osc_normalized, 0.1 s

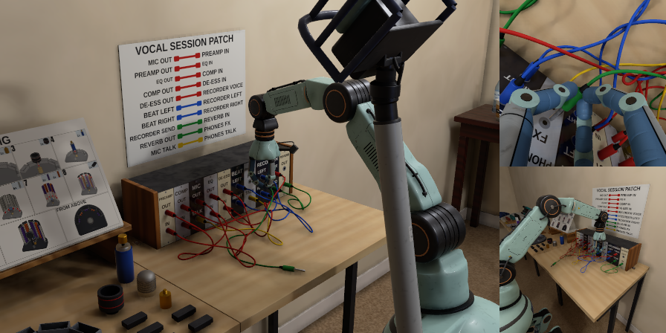R 562 -84 111, -1 0 -100, -24 97 0, 5, tips 0 -15 146, 5 5 144, -6 6 144. Base. Camera -597 1187 782, 65 -68 -33, -72 -69 0

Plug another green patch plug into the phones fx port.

[0.005, 0.000, -0.001, 0.000, 0.000, 0.000, 0.67, 0.000, 0.000, 0.000, 0.006, -0.007, 0.000, 0.000, 0.000, 0.000, 0.000, 0.000, 0.000]
